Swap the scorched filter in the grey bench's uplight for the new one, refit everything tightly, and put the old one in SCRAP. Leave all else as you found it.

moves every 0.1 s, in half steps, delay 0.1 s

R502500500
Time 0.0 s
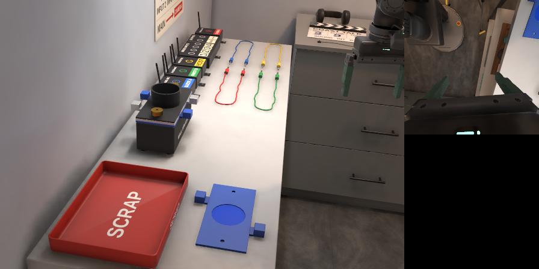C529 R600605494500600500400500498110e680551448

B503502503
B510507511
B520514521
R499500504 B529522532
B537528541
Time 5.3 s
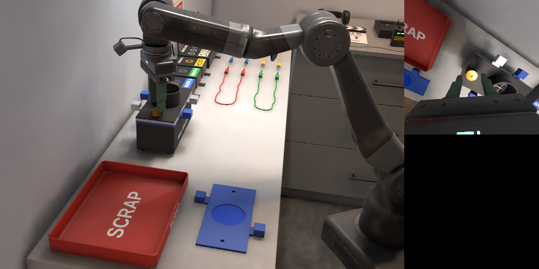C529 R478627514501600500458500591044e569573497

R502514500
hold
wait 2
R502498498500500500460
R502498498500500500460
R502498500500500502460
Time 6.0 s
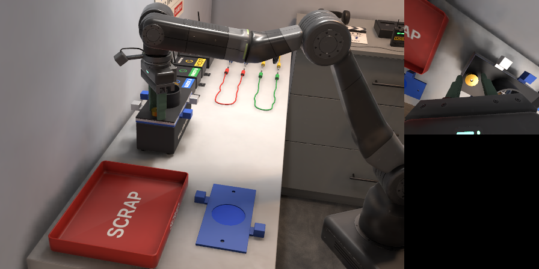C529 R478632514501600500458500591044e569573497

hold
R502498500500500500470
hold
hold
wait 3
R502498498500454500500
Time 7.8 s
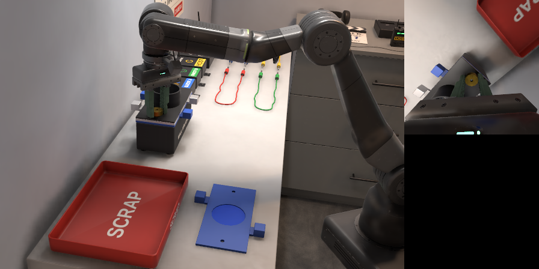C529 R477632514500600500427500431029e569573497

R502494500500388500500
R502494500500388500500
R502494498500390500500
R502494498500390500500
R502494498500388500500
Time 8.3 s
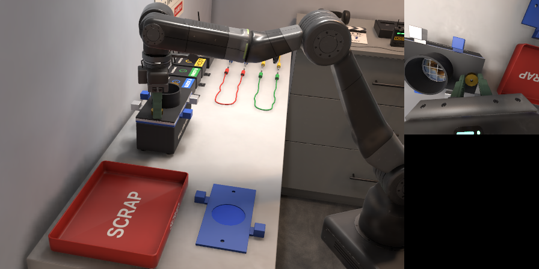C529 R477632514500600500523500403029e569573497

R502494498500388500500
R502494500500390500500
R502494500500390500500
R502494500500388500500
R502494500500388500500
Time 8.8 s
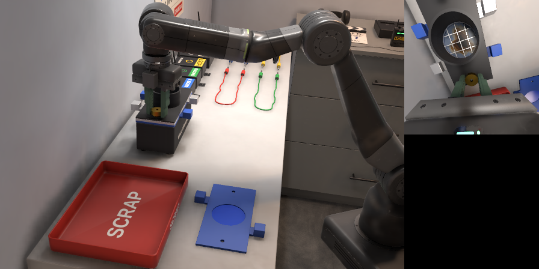C529 R477632514500600500596500471029e569573497

R502494498500388500500
R502494500500390500500
R502494500500390500500
R502494500500388500500
R502494500500396500500
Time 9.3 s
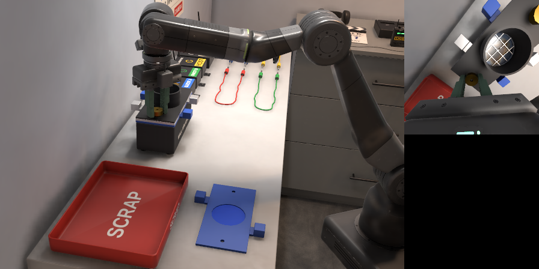C529 R478632514500600500573500568029e569573497

R502494500500436500500
R502494500500476500500
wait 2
R502494500500500500510
R502494498500500500508
hold
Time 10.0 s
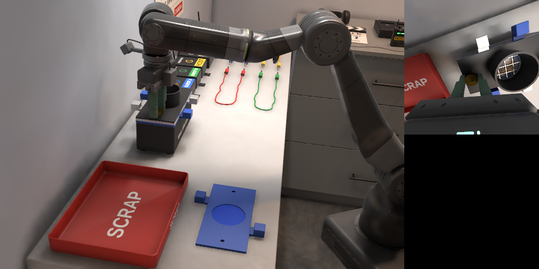C529 R478632514500600500541500591029e569573497

hold
R502498500500508500500
R502502500500548500500
R502502500500588500500
R502500500500606500500
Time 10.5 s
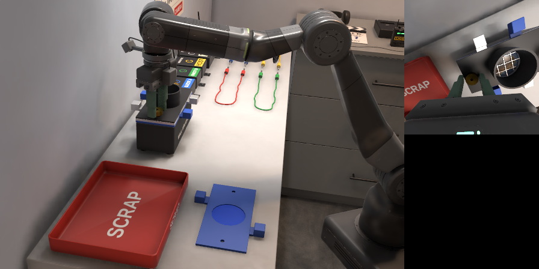C529 R478631514500600500554500584037e569573497

R502500500500612500500
R502500500500612500500
R502500500500610500500
R502500500500610500500
R502500500500612500500
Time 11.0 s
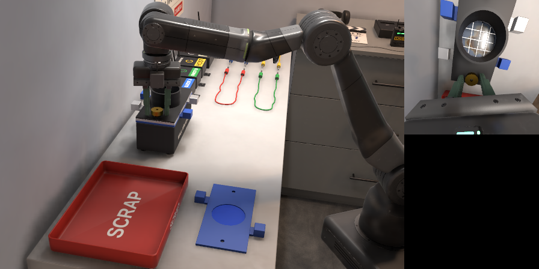C529 R478631514500600500600500498037e569573497

R502498500500612500500
R502498498500612500500
R502498498500610500500
R502498500500610500500
R502498500500612500500
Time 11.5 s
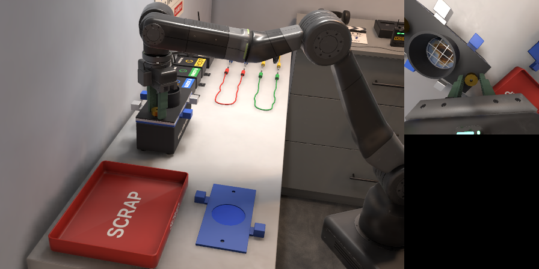C529 R478631513500600500548500412037e569573497

R504498501500612500500
R502498500500610500500
R502498500500610500500
R502500500500612500500
R502500500500612500500
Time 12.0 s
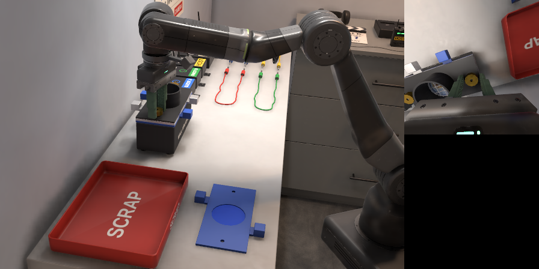C529 R478631514500600500448500414037e569573497

R502498500500610500500
R502498500500610500500
R502498498500612502500
R502498498500612502500
R502498500500610500500
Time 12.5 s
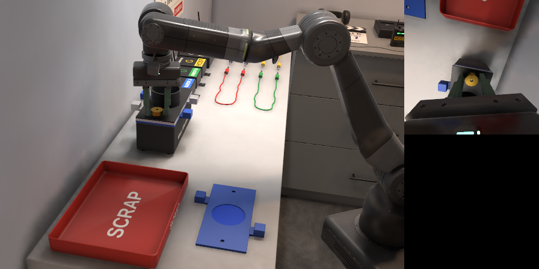C529 R478631514500600500400500502037e569573497

R502498500500604500500
R502500500500566500500
hold
hold
hold
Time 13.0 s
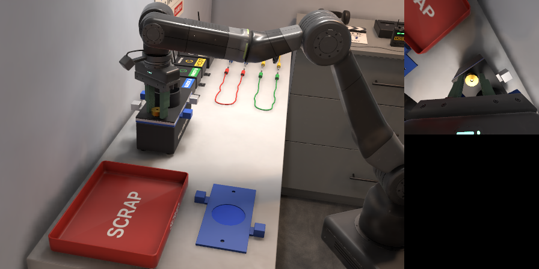C529 R478631514500600500425500567037e569573497

R502498500500500500463
hold
hold
hold
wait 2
R502498500500474500500
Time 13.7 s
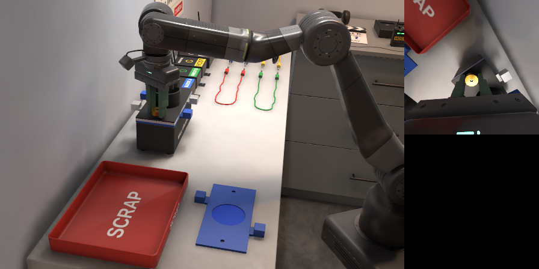C529 R478631514500600500425500567028e569573497

R504498501500430500500
R504496501500400500500
R504496501500390500500
R504496501500390500500
R502496500500390500500
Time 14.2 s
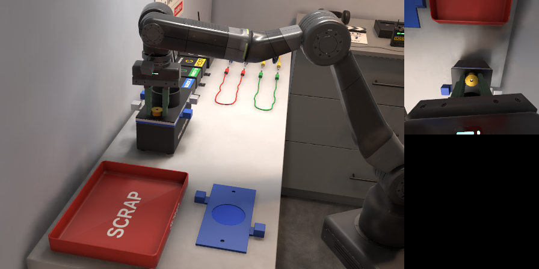C529 R478631514500600500400500497028e569573497

R502494500500388500500
R502494500500388500500
R502494500500388500500
R502494500500390500500
R502494500500390500500
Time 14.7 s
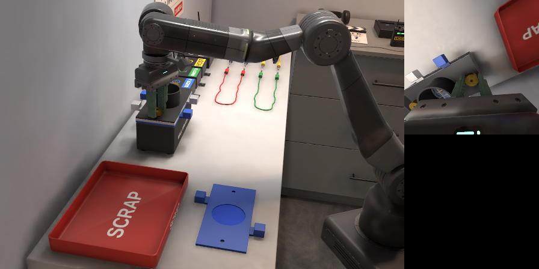C529 R478631514500600500452500412028e569573497

R502494500500388500500
R502494500500388500500
R502494500500388500500
R502494500500388500500
R502494500500390500500
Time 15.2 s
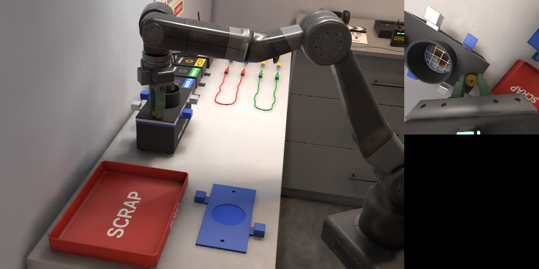C529 R478631514500600500552500415028e569572497

R502494500500390500500
R502494500500388498500
R502494500500388498500
R502494500500390500500
R502494500500390500500
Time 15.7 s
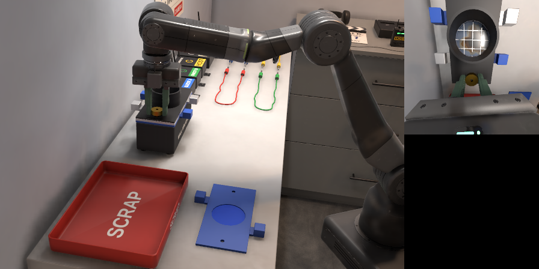C529 R478631514500600500600500502028e569573497

R502494500500388500500
R502494500500388500500
R502494498500388500500
R502494498500414500500
R502494498500458500500
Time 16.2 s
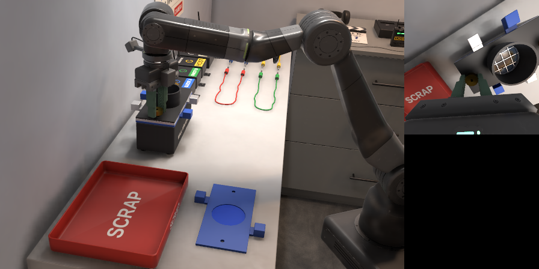C529 R477631514500600500550500586028e569573497

hold
hold
R502494500500500500510
R502494500500500500509
hold
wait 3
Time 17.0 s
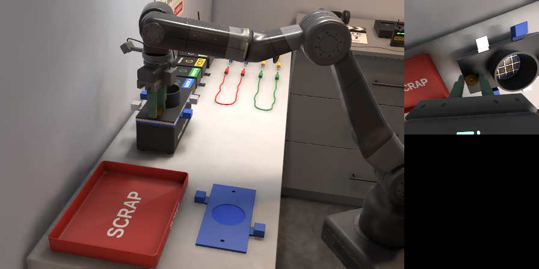C529 R477631514500600500541500591037e569572497

R502502498500508498500
R502500498500546500500
R502500500500588500500
R504500501500608500500
R502500500500610500500
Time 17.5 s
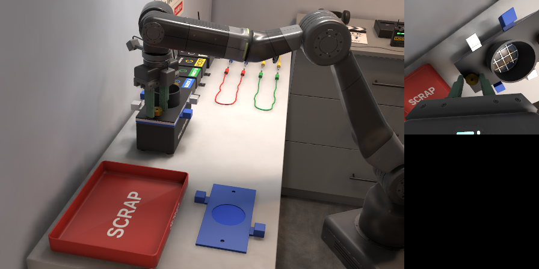C529 R477631514500600500569500572037e569573497

R502500500500610500500
R502500500500612500500
R502500500500612500500
R504500499500610500500
R504500499500610500500
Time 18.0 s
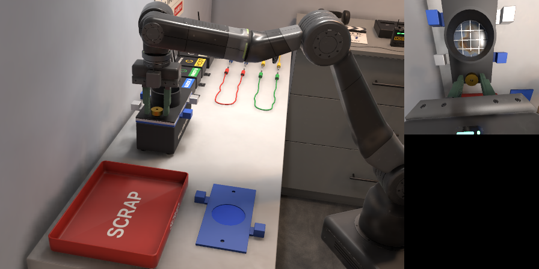C529 R477631514500600500597500477037e569573497

R502498500500612500500
R502498500500612500500
R502498500500612500500
R502498500500610500500
R502498500500610500500
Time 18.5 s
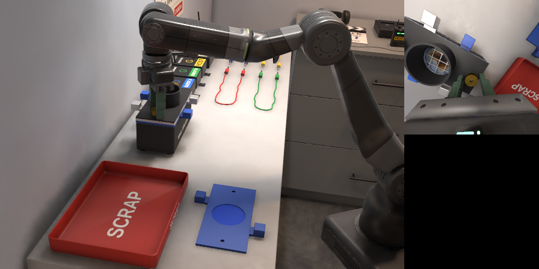C529 R478631514500600500528500404037e569573497

R502498500500612500500
R502498500500612500500
R502498500500610500500
R502500500500610500500
R502500498500612500500
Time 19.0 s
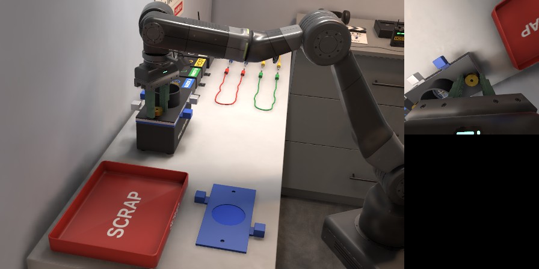C529 R478631514500600500432500427037e569573497

R502498498500612500500
R502498500500610500500
R502498500500610500500
R502498500500612500500
R502498500502604500500
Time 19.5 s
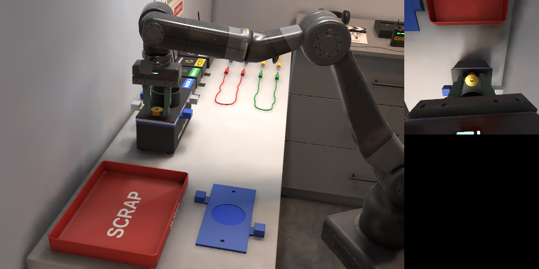C529 R478631514500600500403500522037e569573497

R502498500502564500500
R502500498500522500500
hold
R502498500
R502498500500500500463
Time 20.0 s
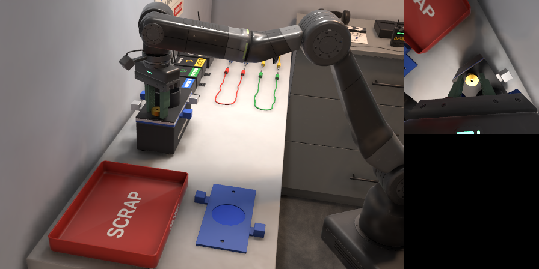C529 R478631513500600500425500566037e569573497

hold
hold
R502498500
hold
hold
R502498500500492500500
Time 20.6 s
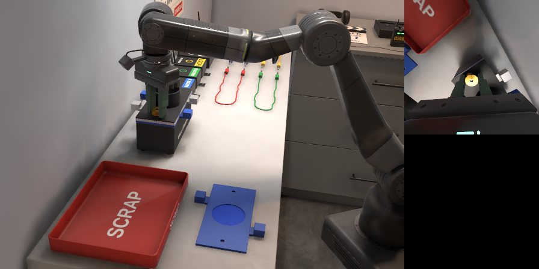C529 R478631514500600500425500567029e569573497

R504498501500454500500
R504496501500412500500
R504496501500392500500
R504496501500390500500
R504496501500390500500
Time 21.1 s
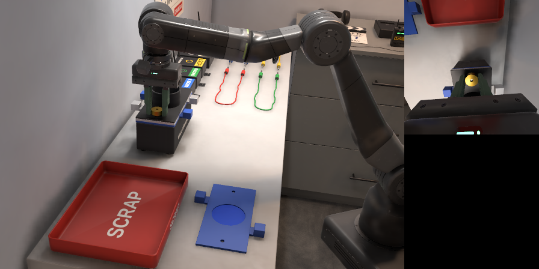C529 R478631514500600500400500508029e569573497

R504494501498388500500
R504494501498388500500
R504494501500388500500
R503494503500388500500
R503494503500390500500
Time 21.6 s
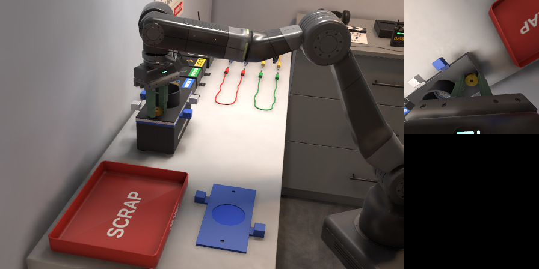C529 R478631514500600500444500417029e569573497

R503494503500390500500
R502494502500388500500
R502494502500388500500
R502494502500390500500
R502494502500390500500
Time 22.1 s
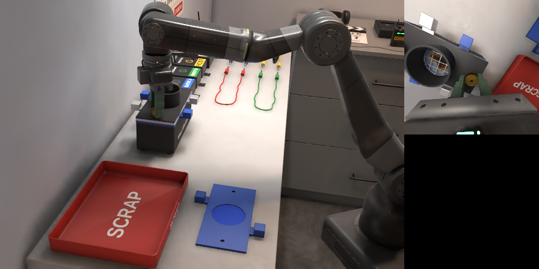C529 R478631514500600500543500410029e569573497

R502494502500388500500
R502494502500388500500
R502494500500390500500
R502494500500390500500
R502494500500388500500
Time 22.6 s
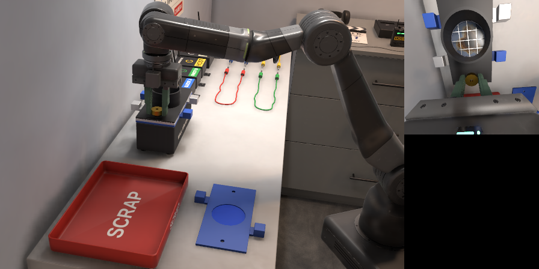C529 R478631514500600500600500491029e569573497

R502494500500388500500
R502494500500388500500
R502494500500388500500
R502494500500396498500
R502494500500436498500
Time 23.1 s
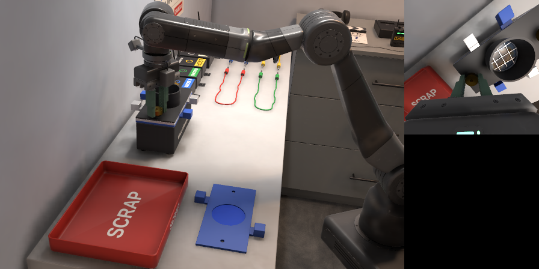C529 R477631514500600500558500582029e569572497

R502494500500478500500
hold
hold
R502494500500500500510
R502494500500500500508
hold
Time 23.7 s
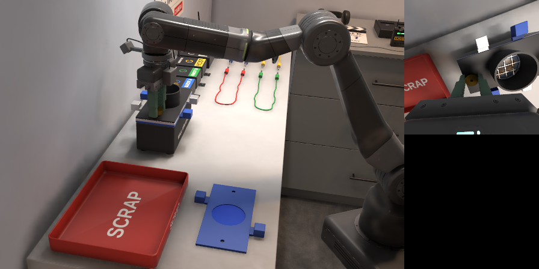C529 R477631514500600500541500591029e569573497

hold
R502502498500524500500
R502502498500568500500
R502500500500600500500
R502500500500610500500
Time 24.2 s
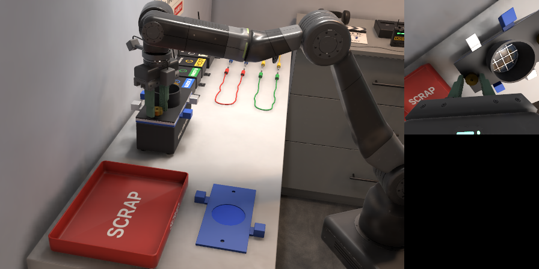C529 R477631514500600500569500572037e569573497

R502500500500612500500
R502500498500612500500
R502500500502612500500
R504498501502610500500
R504498499500610500500
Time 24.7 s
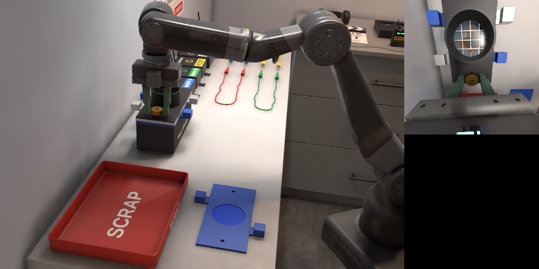C529 R477631514500600500597500476037e569573497

R502498498500612500500
R502500500500612500500
R502500500500610500500
R502498500500610500500
R502498500500612500500
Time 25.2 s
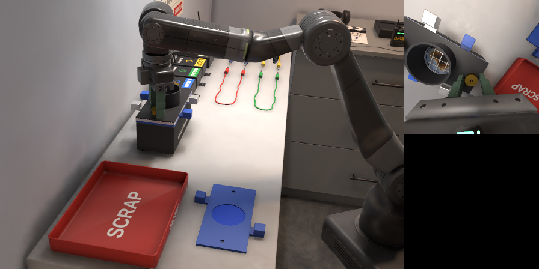C529 R478631514500600500529500404037e569573497

R502498500500612500500
R502498500500610502500
R502498500500610502500
R502498500500612500500
R502500500500612500500
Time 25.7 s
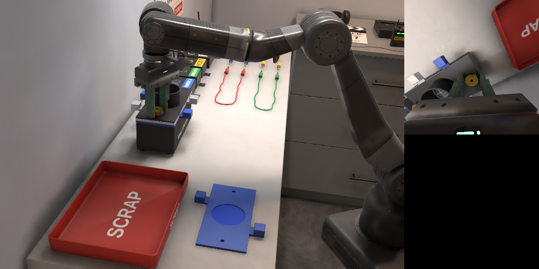C529 R478631514500600500432500427037e569573497

R502500498500610500500
R502498498500610500500
R502498500500612500500
R502498500500612500500
R502498500500610500500
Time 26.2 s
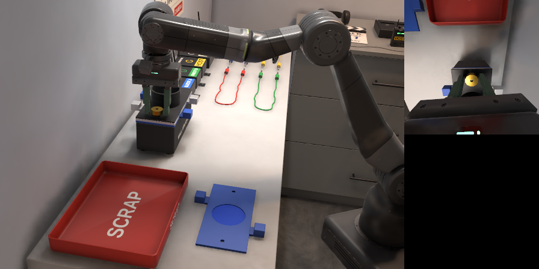C529 R478631514500600500403500523037e569573497

R502498500500586500500
R502498500500542500500
hold
hold
R502500500502500502463
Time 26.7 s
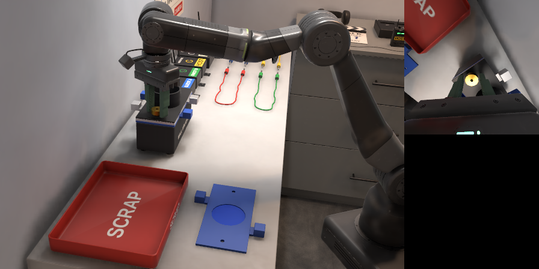C529 R478631514501600500425501567037e569573497

hold
R502498498500500500500
R502498500
R502498498500492500500
R502498498500452500500
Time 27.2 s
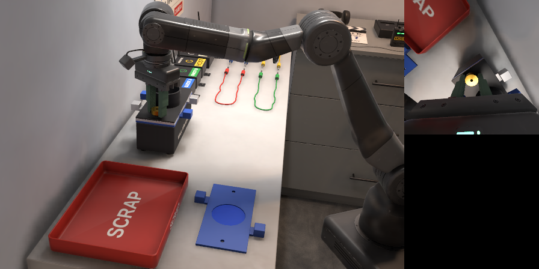C529 R478631514500600500425500566028e569573497

R502496498498412500500
R502496498498394500500
R502496498500390500500
R502496498500388500500
R502494498500388500500
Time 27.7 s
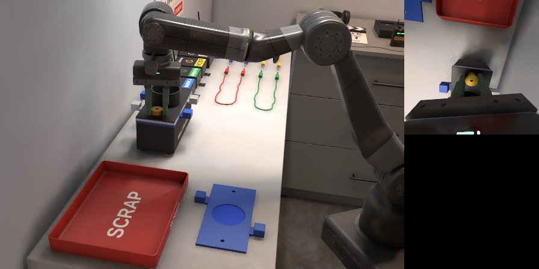C529 R478631514500600500401500487028e569573497

R502494498500388500500
R502494498500388500500
R502494498500390500500
R502494498500390500500
R502494498500388500500
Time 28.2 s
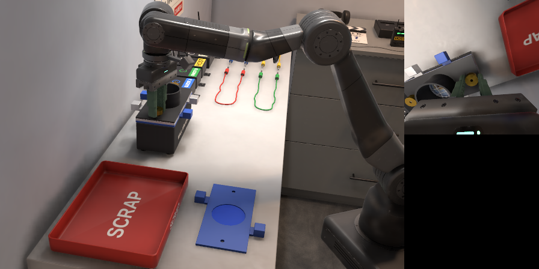C529 R477631514500600500461500408028e569572497

R504494499500388500500
R504494499500388500500
R504494499500388500500
R504494499500390500500
R504494499500390500500
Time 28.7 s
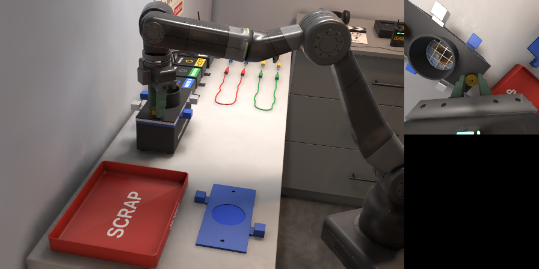C529 R477631514500600500561500421028e569572497

R504494499500388500500
R502494498500388500500
R502494498500388500500
R502494500500388500500
R502494500500390500500
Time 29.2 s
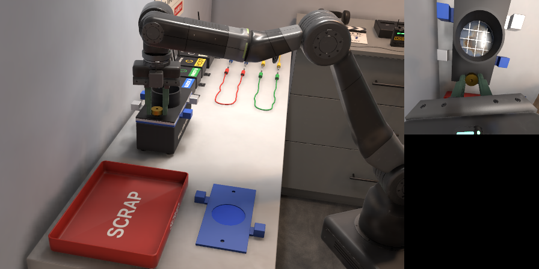C529 R478631514500600500599500513028e569573497

R502494500500390500500
R502494500500388500500
R502494500500396500500
R502494498500436500500
R502494498500476500500
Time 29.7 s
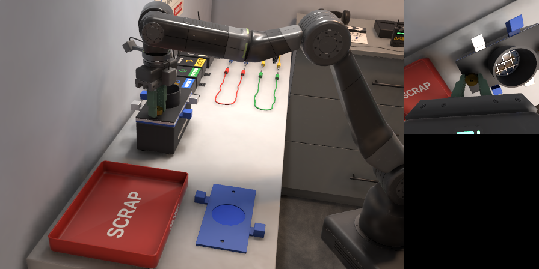C529 R478631514500600500545500589028e569573497

hold
hold
R502494500500502500510
R502494500500500500509
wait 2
R502500498500508500500
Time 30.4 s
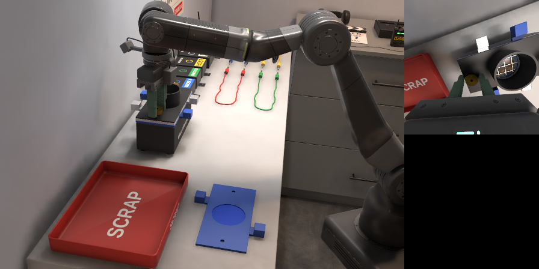C529 R478630514500600500541500591038e569573497

R502502498500548500500
R504500501500588500500
R504500501500606500500
R502500500500610500500
R502500500500612500500
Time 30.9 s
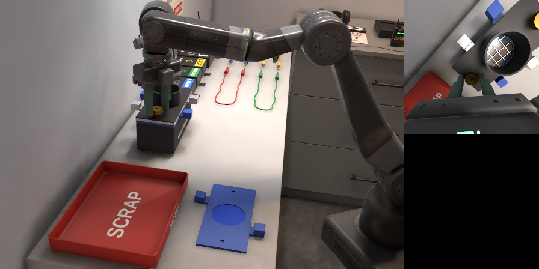C529 R478630514500600500582500557037e569573497

R502500500500612500500
R502500500500612500500
R502500500500612500500
R502498500500610500500
R502498500500610500500
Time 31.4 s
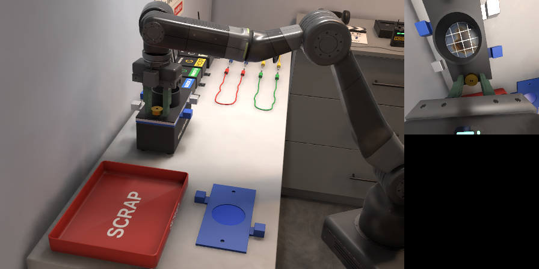C529 R478631514500600500590500457037e569573497

R502498500500612500500
R502498498500612500500
R502498498500610500500
R502498500500610500500
R502500500500612500500
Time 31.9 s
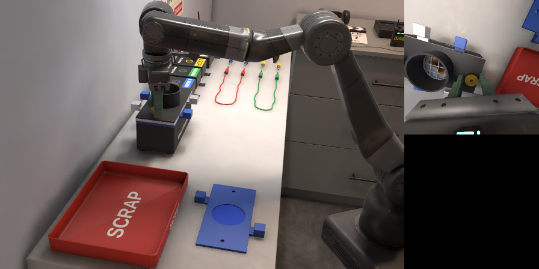C529 R478631513500600500508500400037e569573497

R502500500500612500500
R502498500500610500500
R502498500500610500500
R502498500500612500500
R502498500500612500500
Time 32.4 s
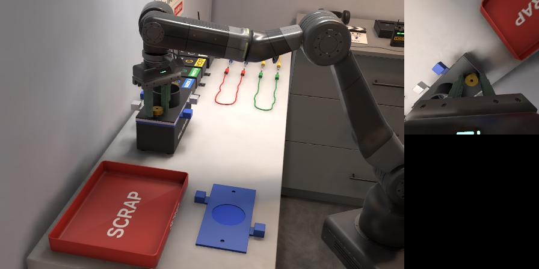C529 R478631514500600500418500443037e569573497

R502498500500610500500
R502498500500610500500
R502498498500612500500
R502500498500604500500
R502500500502564500500
